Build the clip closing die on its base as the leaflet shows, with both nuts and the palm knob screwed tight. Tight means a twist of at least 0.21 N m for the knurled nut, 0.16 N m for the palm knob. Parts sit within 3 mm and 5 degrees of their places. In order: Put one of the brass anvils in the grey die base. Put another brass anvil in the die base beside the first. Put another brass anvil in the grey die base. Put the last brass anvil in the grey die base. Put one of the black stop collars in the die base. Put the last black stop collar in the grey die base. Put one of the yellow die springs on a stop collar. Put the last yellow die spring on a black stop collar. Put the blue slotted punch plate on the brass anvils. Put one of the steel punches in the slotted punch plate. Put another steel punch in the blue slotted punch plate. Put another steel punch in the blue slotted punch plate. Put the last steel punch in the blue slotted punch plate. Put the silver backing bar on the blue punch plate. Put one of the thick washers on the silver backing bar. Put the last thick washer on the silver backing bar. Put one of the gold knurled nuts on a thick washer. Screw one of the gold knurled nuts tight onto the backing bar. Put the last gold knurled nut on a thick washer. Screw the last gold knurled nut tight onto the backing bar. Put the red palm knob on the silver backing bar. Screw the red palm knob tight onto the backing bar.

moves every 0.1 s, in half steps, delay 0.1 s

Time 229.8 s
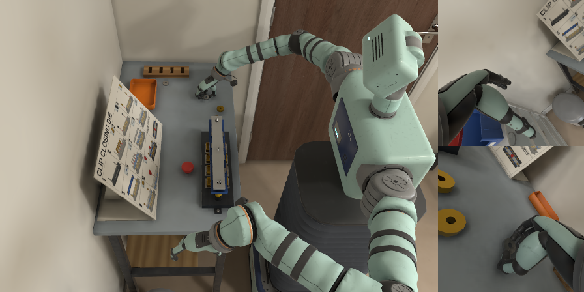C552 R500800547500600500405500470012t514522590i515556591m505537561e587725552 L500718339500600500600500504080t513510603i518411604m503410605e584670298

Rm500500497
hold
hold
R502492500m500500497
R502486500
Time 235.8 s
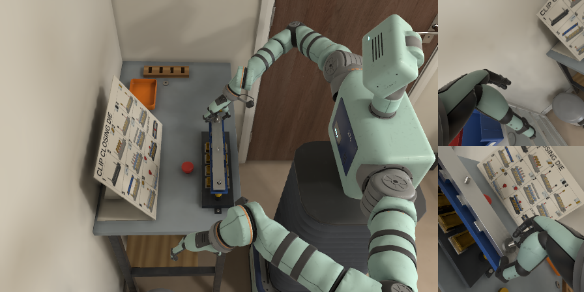C552 R511771489502600499405501469028t513512591i513567592m505536561e581717552 L499718339500600500600500504080t513510603i518411604m503410605e584670298

Rt501502500m500500501
Rt500501500
Rt500501500m500500501
R500494500t500502500i500498500
R500478500t500501500
R502464500i500499500
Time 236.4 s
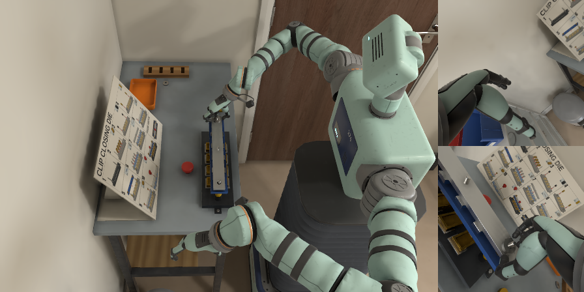C552 R511769489501600499405501469023t513514591i513564591m505536562e581716553 L499718339500600500600500504080t513510603i518411604m503410605e584670298

R501464504t500501500i500498500
R498472511i500500499
R489486525500504500500i500501500
R477500541500508500500i500501500
R465512560500516500500
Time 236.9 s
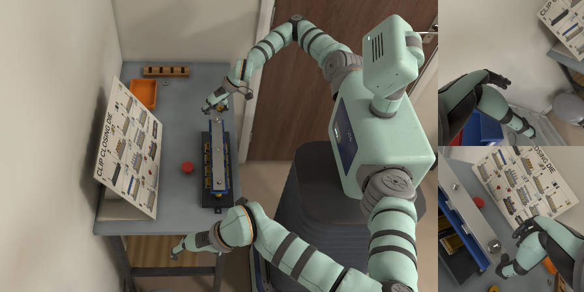C552 R508764495502600499404501472022t513516591i513564591m505536562e582711554 L500718339500600500600500504080t513510603i518411604m503410605e584670298

R455520572502524502500
R448522577502526502500
R444524580500526502500
R442526581500526502500
R442528579502524502500
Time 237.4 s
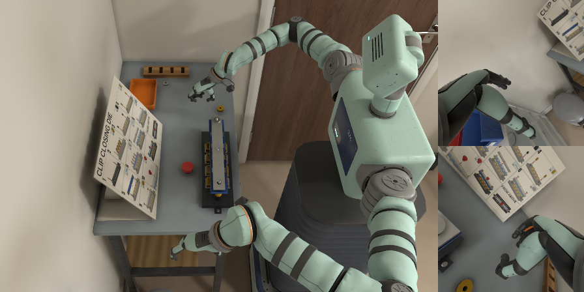C552 R493771516501600499400501495022t513516591i514564591m505536562e580714553 L499718339500600500600500504080t513510603i518411604m503410605e584670298

R442528579502524502500
R444528576502524502500
R448524569502522502500
R455522562502520502500
R466516547502516502500
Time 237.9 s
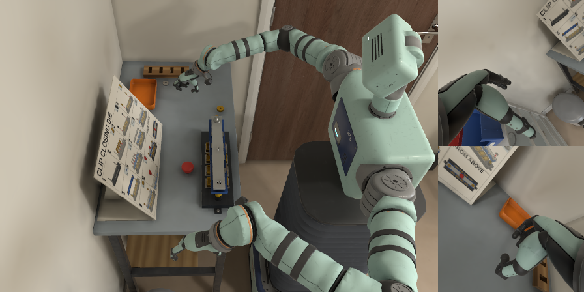C552 R478778536501600499401501516022t513516591i514564591m505536562e572720547 L499718339500600500600500504080t513510603i518411604m503410605e585670298

R479510531502510502500
R491502516
R499500504500502502500
hold
hold
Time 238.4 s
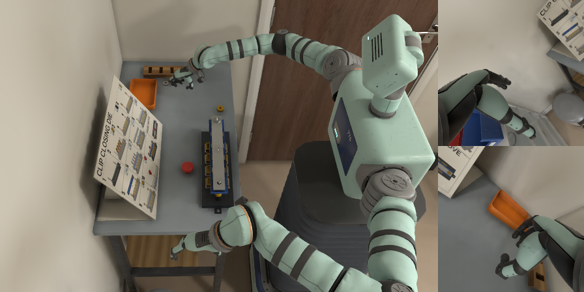C552 R475780540500600500402501521022t513516591i514564591m505536562e570722545 L500718339500600500600500504080t513510603i518411604m503410605e585670298

R502496500
R502494500 L502496500
Re498504500 Le498506500
Re499508504 Le500512500
R502496500e499510506 L504496499e500516500
Re498510509 Le500518500
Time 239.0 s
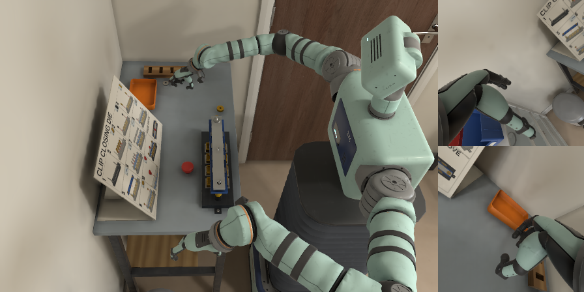C552 R475780540500600500402500521022t513516591i514564591m505536562e570723546 L500718339500600500600500504080t513510603i518411604m503410605e585672298

Re498510509 Le498522500
R502494500e498514511 Le496526499
Re498514511 L502494500e496528499
Re498516511 Le496534499
Re498516513 Le494534499
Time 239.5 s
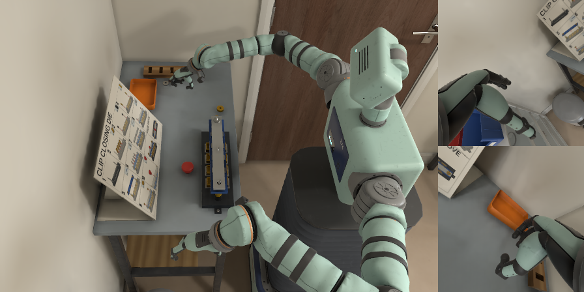C552 R475780541500600500402500521022t513516591i514564591m505536562e570726550 L500717339500600500600500504080t513510603i518411604m503410605e584679298

Re496516513 Le492538500
Re496516513 Le492540500
Re496516511 Le490542500
Re496514509 Le486542501
Re498514509 Le486540501
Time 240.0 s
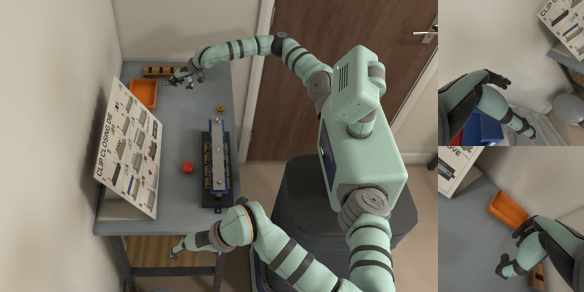C552 R475780540500600500402500521022t513516591i514564591m505536562e570730553 L499718339500600500600500504080t513510603i518411604m503410605e582690298

Re497514507 Le484540501
Re495514505 Le482542501
R502496500e495512505 Le482540501
Re496512503 Le480536502
R502496500e496510503 L502498500e482532501
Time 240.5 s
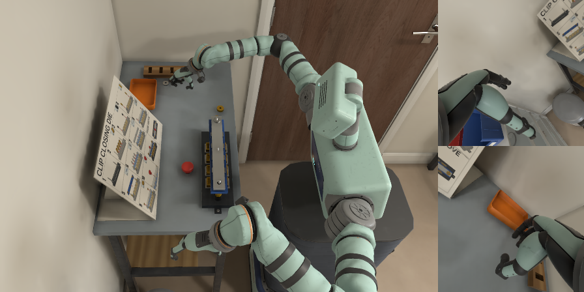C552 R475780540500600500402500521022t513516591i514564591m505536562e570733555 L500717339500600500600500504080t513510603i518411604m503410605e578701298

Re496508501 Le484528503
L504500499e484524503
R502498500 Le486520501
L502500500
Re496510499 Le492508502
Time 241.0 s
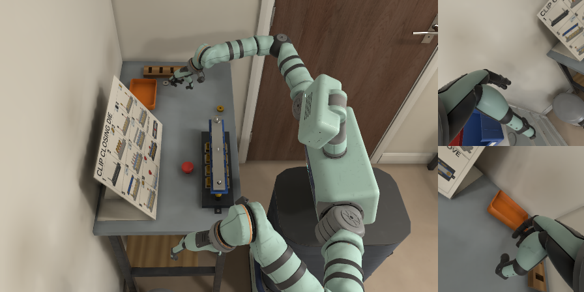C552 R475780540500600500402500521022t513516591i514564591m505536562e570733555 L500718339500600500600500504080t513510603i518411604m503410605e575707298

hold
R502502500
hold
hold
hold
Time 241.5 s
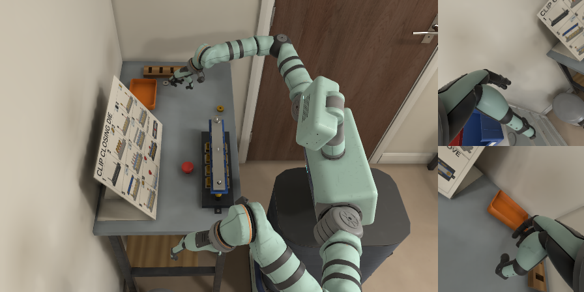C552 R475780540500600500402500521022t513516591i514564591m505536562e570733555 L500718339500600500600500504080t513510603i518411604m503410605e575707298

R492506514500504500500
R481512530500510500500
R470518545500514500500
R462522556502518502500
R455528564502520502500
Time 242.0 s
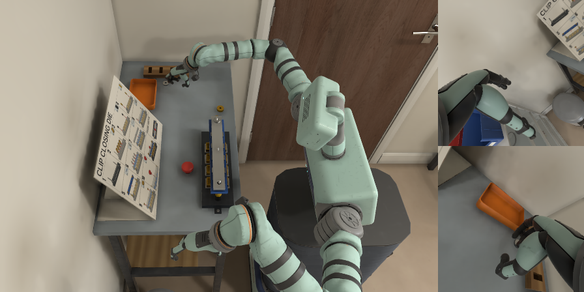C552 R468784550500600499405501530022t513516591i514564591m505536562e564741554 L500718339500600500600500504080t513510603i518411604m503410605e575707298

R452528566502522502500
R455526560502522502500
R461524550502520502500
R472518536502512502500
R484514522
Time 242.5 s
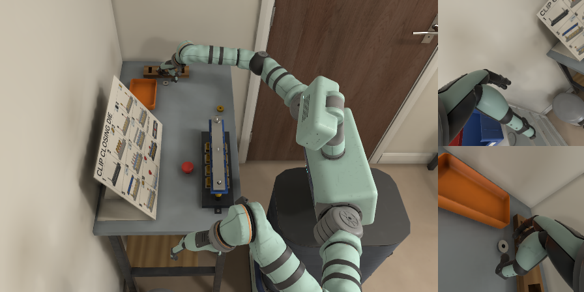C552 R457792565501600499411501546022t513516591i514564591m505536562e552750547 L499718339500600500600500504080t513510603i518411604m503410605e575707298

R494506509
hold
R502496500
hold
R502500498
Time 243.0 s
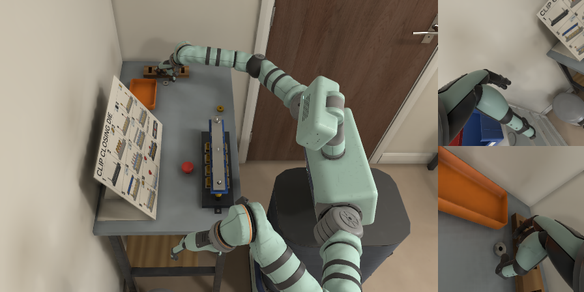C552 R456793566500600500411500546022t513516591i514564591m505536562e550751547 L500718339500600500600500504080t513510603i518411604m503410605e575707298

R502512498
R502526500500502502500
R502530500
R502524498500500500500
R504512497
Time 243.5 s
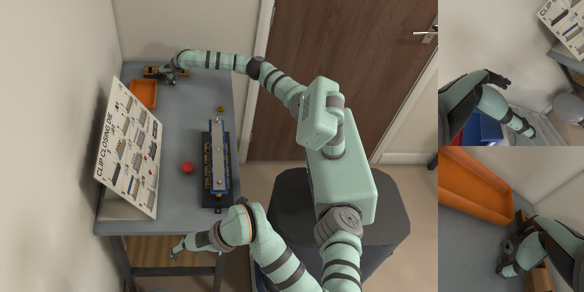C552 R455799566500600500412500547022t513516591i514564591m505536562e550754546 L500718339500600500600500504080t513510603i518411604m503410605e575707298

R504502499
Rt500499500
hold
Rt500503500i500498501
Rt500504500i500496501
hold
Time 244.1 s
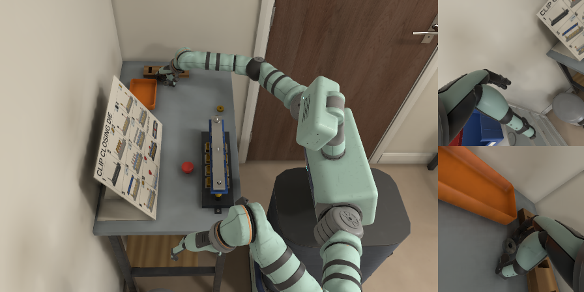C552 R455799566499600500412499547020t513517590i514563591m505536562e550754546 L500718339500600500600500504080t513510603i518411604m503410605e575707298

Rt501503500i501495500
Ri501495500
Rt500502500
Rt500502500i500496501
R502500500t500503500i500496501
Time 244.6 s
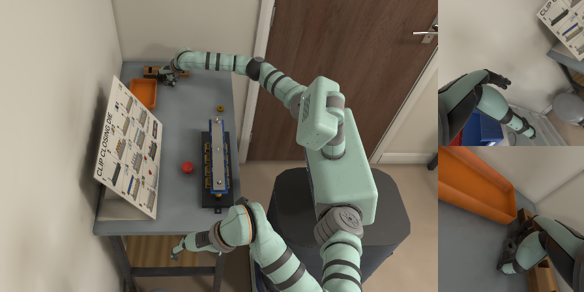C552 R455800566500600500412499547013t514521590i515557591m505536562e550754546 L500718339500600500600500504080t513510603i518411604m503410605e575707298

Rt500499500i500500501
Rt500501499i500499499m500500499
Rt500502499i500498499m500500497
Rt500504499i500497499
Rm500500497
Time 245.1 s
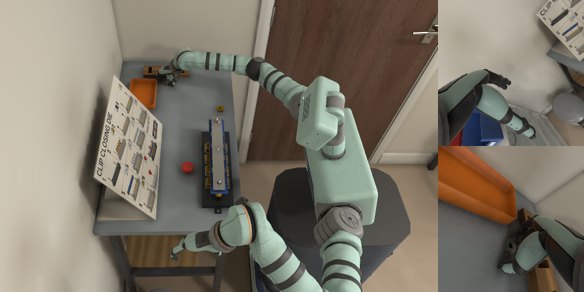C552 R455800566500600500412500547012t514522590i515556591m505536560e550755546 L500718339500600500600500504080t513510603i518411604m503410605e575707298

Ri501496500m500500497
hold
Rm500500497
R502492500
R502486500
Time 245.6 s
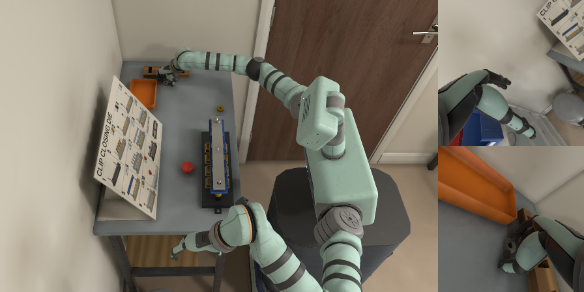C552 R455799566500600500412500547011t514522590i515555592m505536556e550754546 L500718339500600500600500504080t513510603i518411604m503410605e575707298

R502480500m500501498
R504476499
R507470495
R512466487
R521462471500498500500
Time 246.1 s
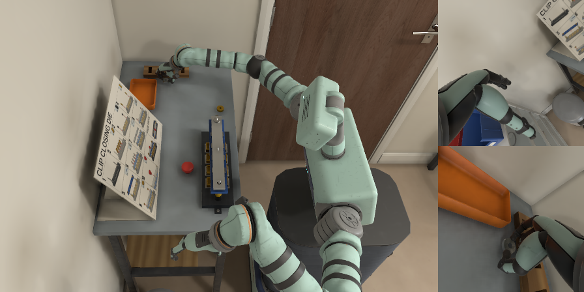C552 R456793565500600500412500547011t514522590i515555592m505537554e552751547 L500718339500600500600500504080t513510603i518411604m503410605e575707298

R532460455500494500500
R540460435500492500500
R543462418500490500500
R544464410498490498500
R541468406498490498500
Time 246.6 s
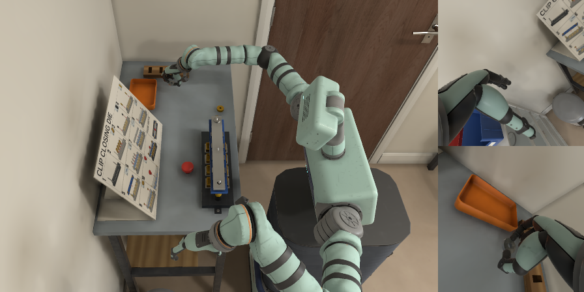C552 R466784546499600501409499540011t514522590i515555592m505537554e561743553 L500718339500600500600500504080t513510603i518411604m503410605e575707298

R538470405498490498500
R537470405498492498500
R534470404498492498500
R534472404498492498500
R534472402498490498500
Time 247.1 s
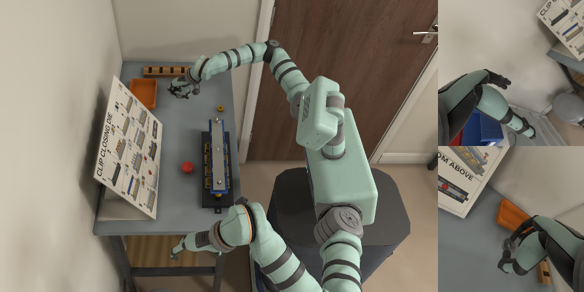C552 R476776520499600501406499533011t514522590i515555592m505537554e562738553 L500718339500600500600500504080t513510603i518411604m503410605e575707298

R534474402500490498500
R534474402500492500500
R534474402498492500500
R536476401498490498500
R536478403500492498500
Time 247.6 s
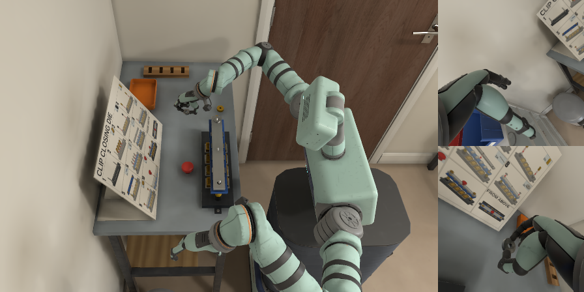C552 R485770494499600500403499525011t514522590i515555592m505537554e551739548 L500718339500600500600500504080t513510603i518411604m503410605e575707298

R536478403500492500500t501502499i500496498
R536480403498490500500
R538480403498490498500
R538482403500490498500
R540484404500490500500
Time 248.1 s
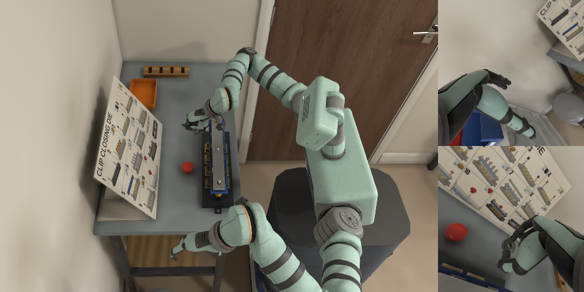C552 R494766467499600501401499517011t515522591i515555591m505537554e534736535 L500718339500600500600500504080t513510603i518411604m503410605e575707298

R540484404500490500500
R540484404500490498500e443476419
R542488404498490498500e451474414
R543492406498490500500e456476413
R543494408498488500500e464480409
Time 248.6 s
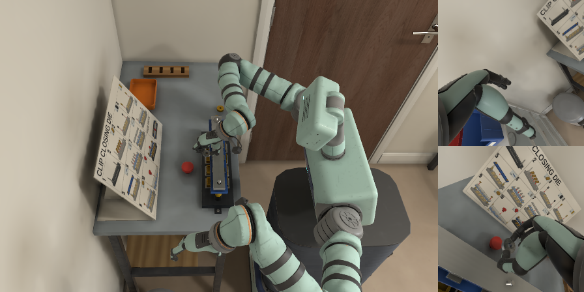C552 R505763440499600501400499508011t515522591i515555591m505537554e520726512 L500718339500600500600500504080t513510603i518411604m503410605e575707298

R540498415498488498500e473484414
R538502423498488500500e481484424
R530506443498486500500e489490445
R520504466498488500500
R511502486498494498500
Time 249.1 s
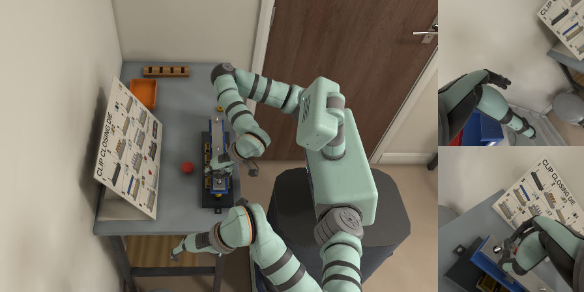C552 R513765422499600501400499497011t515522591i515555591m505537554e516721494 L500718339500600500600500504080t513510603i518411604m503410605e575708298

hold
R502498502500498500500
hold
hold
R501498504501500494500
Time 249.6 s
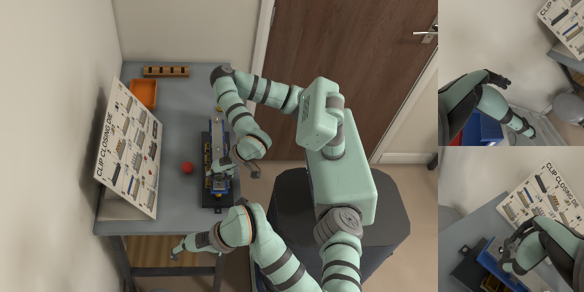C552 R514765421499600500400499495011t515522591i515555591m505537554e515722493 L500718339500600500600500504080t513510603i518411604m503410605e575708298

R502502508502500489500
R502506508
R503508504502500498500
R502504502
R502500502
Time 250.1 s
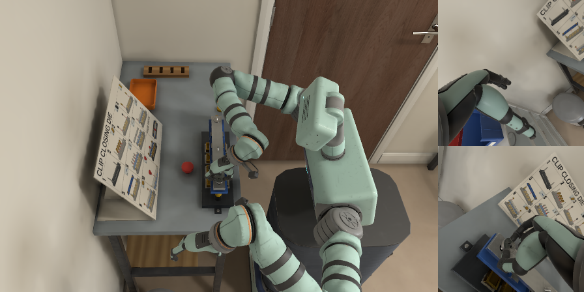C552 R514767422504600502400504495011t515522591i515555591m505537554e515723494 L500718339500600500600500504080t513510603i518411604m503410605e575708298

hold
hold
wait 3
R503496504
hold
hold
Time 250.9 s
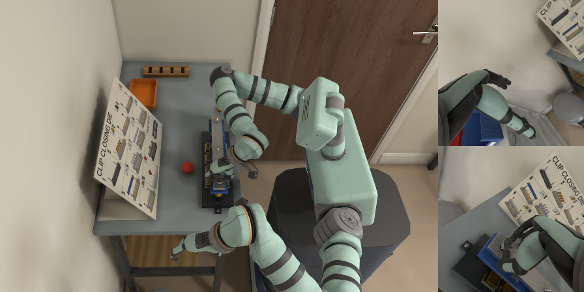C552 R514767422504600502400504495011t515522591i515555591m505537554e515723494 L500718339500600500600500504080t513510603i518411604m503410605e575708298

R502504502
R502512502
R502514502
R502510502
R502504502
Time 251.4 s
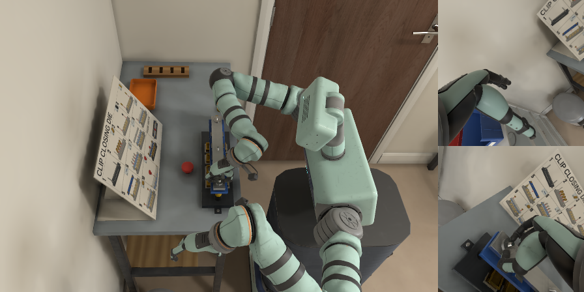C552 R514770422504600502400504495011t515522591i515555591m505537554e515725494 L500718339500600500600500504080t513510603i518411604m503410605e575708298

hold
hold
Rt499501499i500498499
Rt500499500i500499500
Ri500501500
Rt500498500i500502500
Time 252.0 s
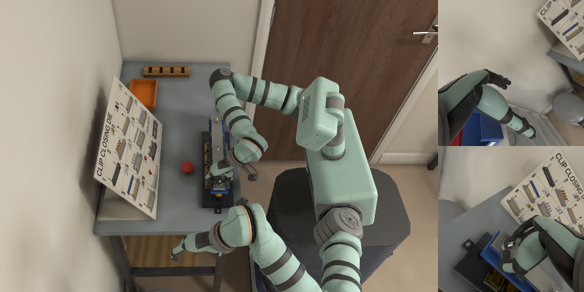C552 R514770422504600502400504495013t515521591i515555591m505537554e515725494 L500718339500600500600500504080t513510603i518411604m503410605e575708298

Rt500498500i500503500
Rt500497500i500503500
Rt499493500i499509500m500499503
Rt499495500i498510501m500500505
Ri498509501m500499506
Ri499503501m500500505
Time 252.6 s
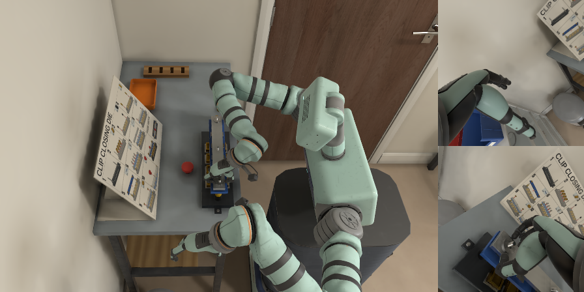C552 R514770422504600502400504495024t514514591i513565591m505537558e515725494 L500718339500600500600500504080t513510603i518411604m503410605e575708298

Ri500499500
Ri500497500m500500502
hold
Ri500499500
hold
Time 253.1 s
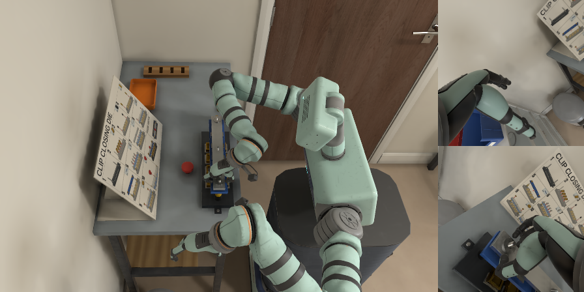C552 R514770422504600502400504495024t514514591i513565592m505536562e515725494 L500718339500600500600500504080t513510603i518411604m503410605e575708298

R502488502
R500474502
R500464502e503488504
R502464502
R502474502
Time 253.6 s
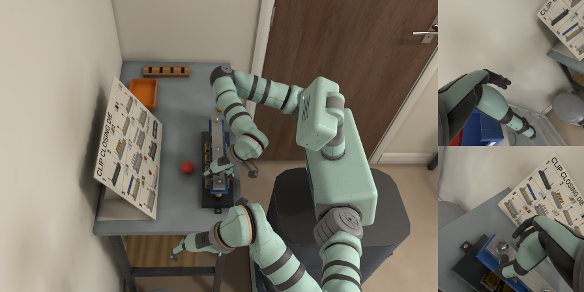C552 R514764422504600502400504495024t514514591i513565592m505536562e516721494 L500718339500600500600500504080t513510603i518411604m503410605e575707298

R500486502
hold
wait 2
Ri500501502m500500501
Rt500496506i500506508m499501510
Rt502488512i502515512m498512529
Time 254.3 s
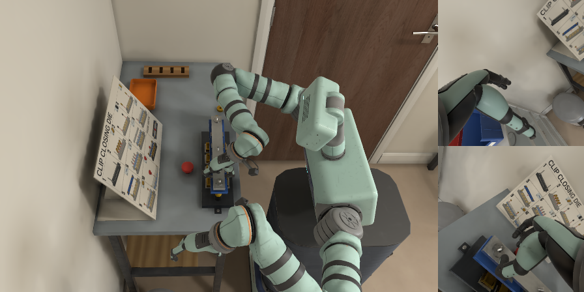C552 R514763422504600502400504495024t514514591i513566593m505536563e516720494 L500718339500600500600500504080t513510603i518411604m503410605e575707298

Rt500480512i505520510m499532539
Rt501480506i506515504m501548530
Rt499487501m502537515
Rt498494499i503502500m501523502
Rm500511499
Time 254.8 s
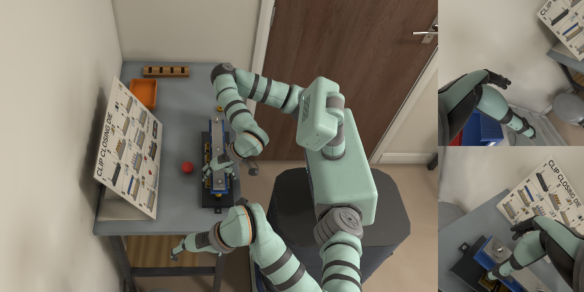C552 R514763422504600502400504495081t514490604i519586605m505582606e516720494 L500718339500600500600500504080t513510603i518411604m503410605e575707298

Rm500506499
R498496511500498500500t500506501i500494500m500494499
R492492524500492500500t500512501i500488501m500488500
R484486542498486500500t500512501i500486501m500488500
R475484562498480500500t500512500i500487500m500488500e515552575
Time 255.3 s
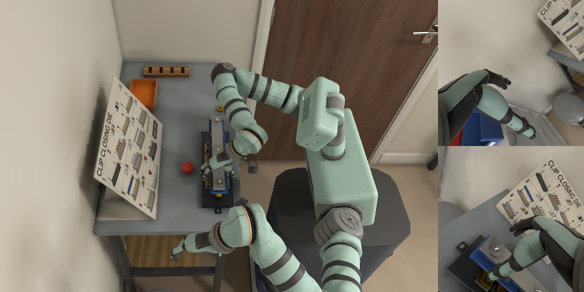C552 R512762425504600502401505491069t513498605i520579605m505580605e517724501 L500718339500600500600500504080t513510603i518411604m503410605e575707298

R470486577500474502500t500503500i500499500m500499500e524568589
R466488586500472502500t500506500i500498500m500497500e535574595
R465494590500472502500t500502500i500498500m500498500e545580593
R465500592500470502500t500505500i500496500m500495500
R467506592500470500500t500501500i500500499m500499500
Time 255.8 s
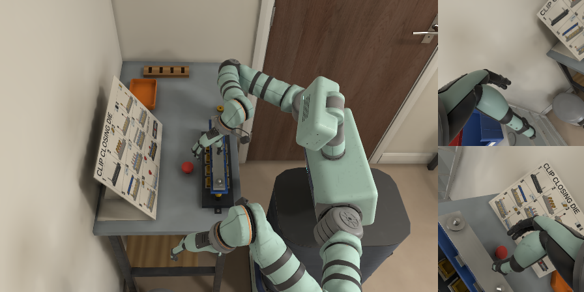C552 R503759447503600502406503466052t513507605i520571606m505572605e527743527 L500718339500600500600500504080t513510603i518411604m503410605e575708298

R469510594500470500500t500506500i500498500m500497500
R473514593500468502500t500501500i500499500m500499500e563568553
R477516592500468502500t500504500i500497500m500497500e561566539
R482520593500468502500t500499500i500499500m500499500e557556532
R488522594500468502500e554550524
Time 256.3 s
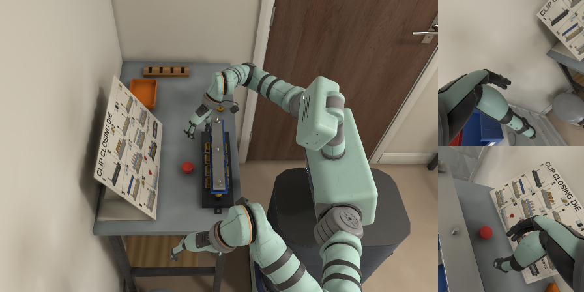C552 R495763473501600501420502440045t513511605i520568605m505569605e545760541 L500718339500600500600500504080t513510603i518411604m503410605e575707298

R494524595502468500500t500499500e549544519
R500524594502468500500e545536514
R509526586500468500500e541530512
R516526572500470500500e536524509
R521522555502476500500e528518507
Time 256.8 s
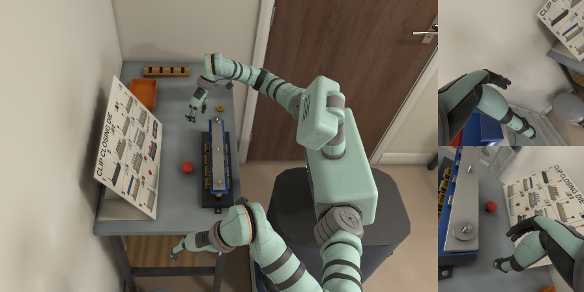C552 R494771498500600500442500419046t513510605i520568605m505569605e559770546 L500718339500600500600500504080t513510603i518411604m503410605e575707298

R520516539502482500500
R514510520502490498500
R507502507
R504498499502498500500
hold
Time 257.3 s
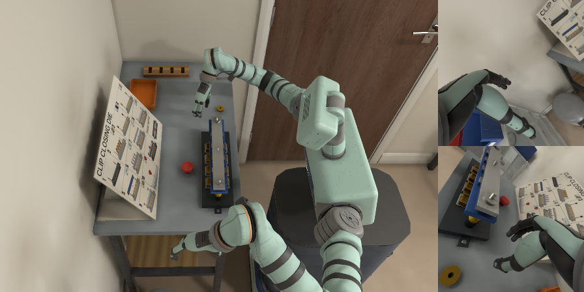C552 R497774506500600501451501413046t513510605i520568605m505569605e563771547 L500718339500600500600500504080t513510603i518411604m503410605e575707298

hold
hold
hold
R502498498
hold
hold
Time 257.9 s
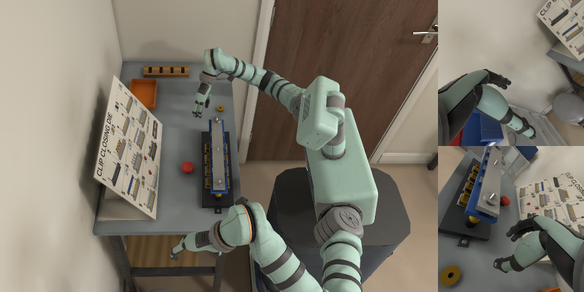C552 R497774505500600501452501413046t513510605i520568605m505569605e563771547 L500718339500600500600500504080t513510603i518411604m503410605e575707298

hold
L502498500
R502498500
Re499500494 L502498500e500494500
R502498500e500498492 L502498500e504488499
Re502498489 Le506484499
Re504498487 Le506482499
Re505496485 L502500500e508478498
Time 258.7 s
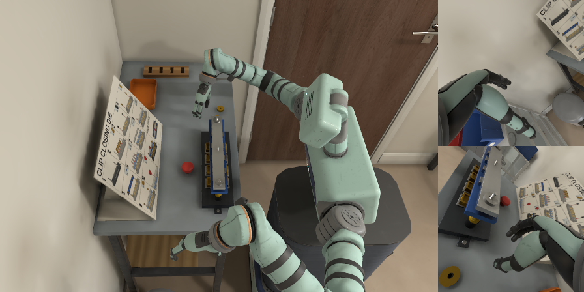C552 R497774505500600501452501413046t513510605i520568605m505569605e564770545 L500718339500600500600500504080t513510603i518411604m503410605e577704298

R502500500e507494484 Le510474500
Re507494482 Le510472500
Re508492480 Le510468500
Re510490478 Le510466500
Re511488475 Le510464500
